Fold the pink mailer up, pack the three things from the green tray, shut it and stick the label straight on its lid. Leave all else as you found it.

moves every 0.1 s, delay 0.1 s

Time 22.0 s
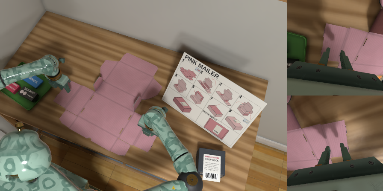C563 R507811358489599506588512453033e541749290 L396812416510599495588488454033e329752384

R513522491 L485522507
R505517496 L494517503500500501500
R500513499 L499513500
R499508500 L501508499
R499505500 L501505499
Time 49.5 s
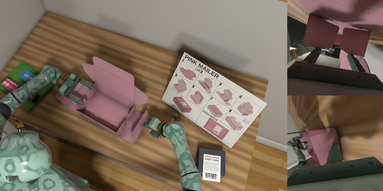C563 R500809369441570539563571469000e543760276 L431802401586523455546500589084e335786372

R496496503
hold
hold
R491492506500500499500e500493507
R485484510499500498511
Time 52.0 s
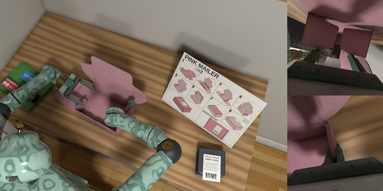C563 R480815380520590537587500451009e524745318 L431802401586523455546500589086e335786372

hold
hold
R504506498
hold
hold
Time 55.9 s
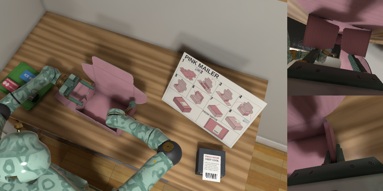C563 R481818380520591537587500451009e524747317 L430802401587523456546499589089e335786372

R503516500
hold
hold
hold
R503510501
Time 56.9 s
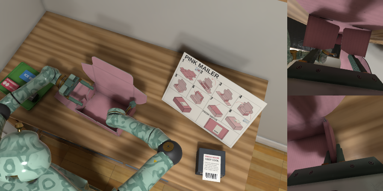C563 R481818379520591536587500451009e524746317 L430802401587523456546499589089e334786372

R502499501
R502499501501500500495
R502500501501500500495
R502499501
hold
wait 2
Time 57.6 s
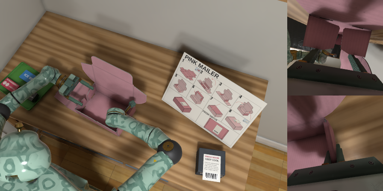C563 R481817379521591536587500451009e524746317 L430802401586523456546499589089e334786372

R502506501501500500508
R502512501
R502514500
R502517500
hold
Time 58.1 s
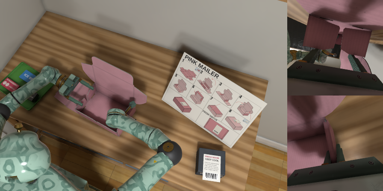C563 R481818379520591537587501451009e524747317 L430802401587523456546499589089e335786372

R503515501501500499508
R503515501501500499500
hold
hold
hold
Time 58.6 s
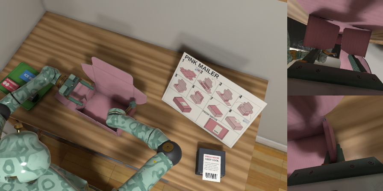C563 R481819379519591535587500451010e524747317 L430802401587523456546499589089e335786372

hold
L500512500500501503497
hold
hold
hold
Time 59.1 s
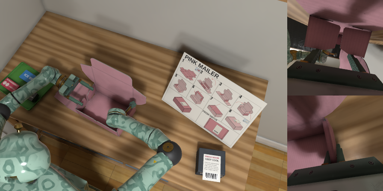C563 R481819379519592535587501451010e524747317 L430802400586524455546499589085e335786372

hold
R503515501
R503516501
R503517501 L500511500501500502497
hold
hold
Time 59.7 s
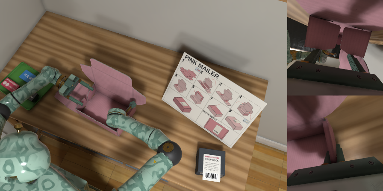C563 R481819379519592535587501451010e524747317 L430803400586524456546499589080e335786372

hold
hold
R503517502502500498490
hold
L500510500500501502503
hold
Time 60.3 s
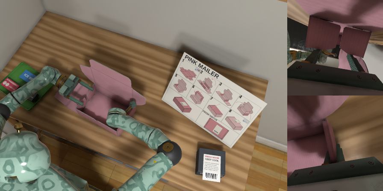C563 R481819379519592534587500451009e524747317 L430803400586524456546499589080e335786372

hold
hold
R503518502
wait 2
R503518502503500498509
hold
R503519502
hold
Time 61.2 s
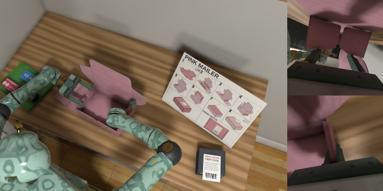C563 R481819379519592534587501451009e524747317 L430803400586524455546499589082e335786372

hold
R503520502
hold
hold
hold
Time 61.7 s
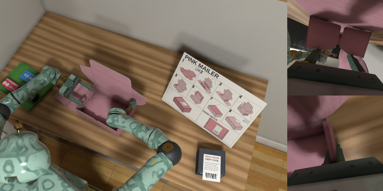C563 R481819379519592534587501451010e524748317 L430803400586524455546500589082e335786372

R503511502
R503503502503500498510
R502500503
R502499503503500498504
R501498502
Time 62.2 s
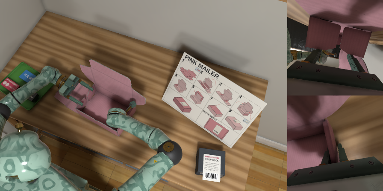C563 R481818379519592535587501451020e525747317 L430803400586524455547499589081e334786372

R501497502
hold
R500500501
hold
hold
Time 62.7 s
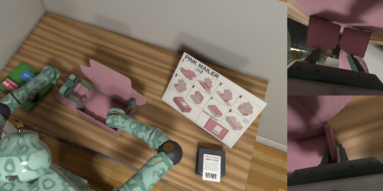C563 R481817380520591537587500451022e525746317 L430803400586524455547499588082e335786372

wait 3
R500502501
hold
R501502501
hold
hold
R500503501499500500493
R500506501499500500487
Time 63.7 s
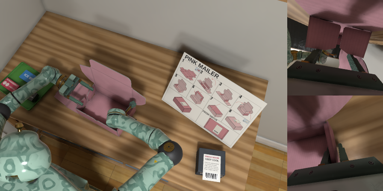C563 R481817380520591537587500451022e525747316 L430803400586524455547499588082e335786372

R500507501
R501508501500500500495
R501510501500500500495
R501512500500501500495 L500509500
R501513500 L500505500
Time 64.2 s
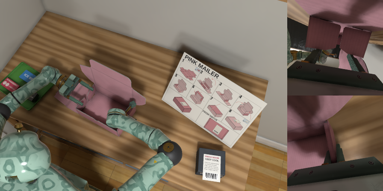C563 R481818380520591537587501451009e525747317 L430803400586524455547499588082e335786372

L499500501501500502500
L497492503505502501500
L495484505510505500460
L492487508517510499460
L488493512523514498460
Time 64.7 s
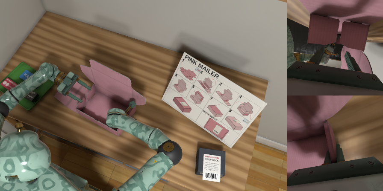C563 R481818380520591537587500451009e525747317 L428798401583530453551490585051e334783374

L487498513526515498479
L486499514528516497500
L486499514528516497500
L486499514529516498500
L486499513528516498500
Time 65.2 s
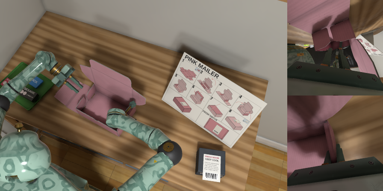C563 R481818380520591537587500451009e525747317 L420797408571552452571451552022e337777379

L486499514528516498500
L486499514528516498500
L486499513528516498500
L486499513528516498500
L485500514528516498500
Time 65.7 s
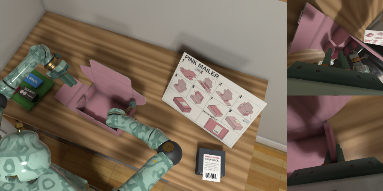C563 R481818380520591537587500451009e525747317 L412796415560573466576435496022e335773380

L484502516524514498500e494505495
L481506520521512499478
L475515527513509501500
L470524531
L472532529497502499500
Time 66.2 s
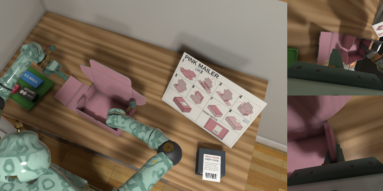C563 R481818380520591537587501451009e525747317 L400800426554582481570443457000e332774378

L478537522494501496500
L488538513495500495500
L497533505498499496500
R501513500500500500500 L501524501499499498500
L502514500
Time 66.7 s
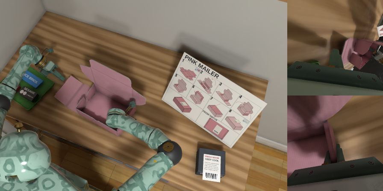C563 R481818380520591537587500451009e525747317 L392817433560576475565436460000e337777378

L502507500
L501503501
hold
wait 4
L501501502
hold
